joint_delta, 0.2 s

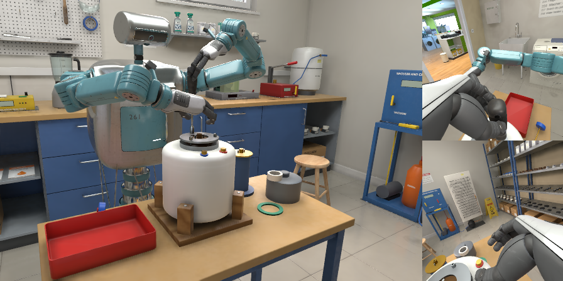R joints 98 13 -69 41 131 -75 -2, 600 2 1089, -58 58 -57, 71 71 0, 46, tips 15 17 124, 22 78 125, 4 77 125. L joints 121 48 -76 104 123 -67 34, 429 77 1198, -35 -41 -84, -76 65 0, 22, tips 15 -29 124, 23 -66 126, 4 -67 125. Torso joints 247. Base. Camera 1331 -402 1243, -82 51 -26, 52 86 3

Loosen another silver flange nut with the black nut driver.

R500500500499500500500501t500500500 L501499500499500499500484t508449468i496537481m501518492
